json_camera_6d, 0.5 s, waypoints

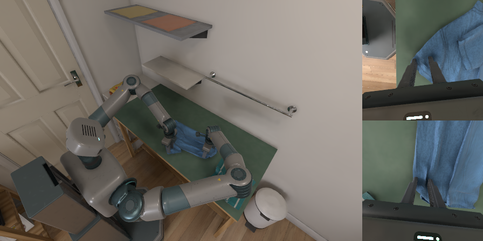R 167 235 1126, -8 66 75, 44 -65 62, 30. L -78 205 1150, -2 68 73, 44 -65 62, 34. Base. Camera 995, 2 -68 -73
{"right": {"position": [0.167, 0.235, 1.126], "rotation": [-0.894, -0.378, 0.240, 0.441, -0.650, 0.619], "gripper": 0.030}, "left": {"position": [-0.078, 0.205, 1.150], "rotation": [-0.897, -0.334, 0.288, 0.441, -0.650, 0.619], "gripper": 0.034}, "base": [0.000, 0.000, 0.000]}

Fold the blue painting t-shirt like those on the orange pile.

{"right": {"position": [0.167, 0.236, 1.127], "rotation": [-0.894, -0.379, 0.239, 0.441, -0.648, 0.621], "gripper": 0.024}, "left": {"position": [-0.076, 0.204, 1.153], "rotation": [-0.897, -0.335, 0.287, 0.441, -0.650, 0.619], "gripper": 0.027}, "base": [0.000, 0.000, -0.001]}
